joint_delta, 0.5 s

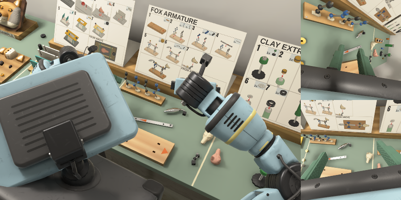R joints 132 36 -73 112 -111 85 59, 565 -96 318, 67 21 -71, 30 -95 0, 110. L joints 78 49 -29 99 -92 74 34, 595 246 159, 39 -65 -65, -12 -74 66, 30. Torso joints 363. Base. Camera -40 -293 991, 56 34 -76, 49 -87 -3

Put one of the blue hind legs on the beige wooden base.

R500500500501500500500500 L713316298324312641517500 B500500500
